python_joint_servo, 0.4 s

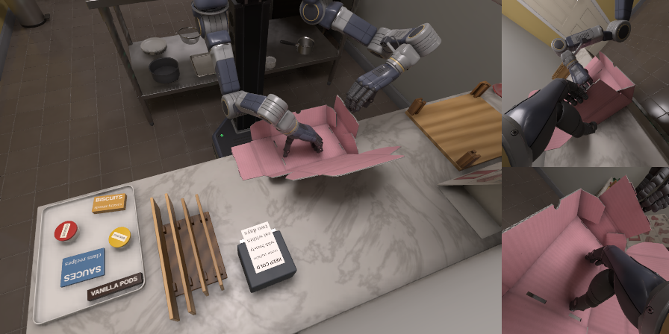R joints -4 52 -4 72 41 -103 -70, 563 -40 835, 19 2 -98, 0 100 2, 96, tips 14 -9 123, 21 102 125, 4 102 125, -12 102 122, -28 102 104. L joints 40 80 -53 73 105 -92 -61, 538 154 970, 17 -17 -97, 4 99 -16, 52, tips 15 -14 124, 21 -81 126, 3 -80 126, -13 -81 122, -27 -83 109. Torso joints 440. Base. Camera 1029 -406 1567, -52 20 -83, 33 94 3
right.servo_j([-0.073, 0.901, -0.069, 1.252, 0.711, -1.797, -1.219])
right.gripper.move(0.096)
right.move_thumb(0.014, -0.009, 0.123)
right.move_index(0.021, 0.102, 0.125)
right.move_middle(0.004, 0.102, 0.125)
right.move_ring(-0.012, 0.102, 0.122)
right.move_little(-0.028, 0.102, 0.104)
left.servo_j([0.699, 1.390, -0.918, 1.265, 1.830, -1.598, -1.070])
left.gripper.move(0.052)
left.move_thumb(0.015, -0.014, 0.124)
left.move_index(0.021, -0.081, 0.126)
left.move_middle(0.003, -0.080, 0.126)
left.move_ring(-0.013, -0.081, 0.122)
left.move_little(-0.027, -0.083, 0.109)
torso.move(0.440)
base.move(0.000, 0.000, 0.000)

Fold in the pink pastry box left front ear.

right.servo_j([-0.073, 0.882, -0.077, 1.234, 0.698, -1.782, -1.233])
right.gripper.move(0.082)
right.move_thumb(0.018, -0.005, 0.124)
right.move_index(0.021, 0.097, 0.126)
right.move_middle(0.005, 0.100, 0.126)
right.move_ring(-0.012, 0.103, 0.122)
right.move_little(-0.028, 0.101, 0.104)
left.servo_j([0.672, 1.467, -0.901, 1.214, 1.853, -1.637, -1.050])
left.move_thumb(0.015, -0.013, 0.125)
left.move_middle(0.004, -0.081, 0.125)
left.move_little(-0.028, -0.083, 0.109)
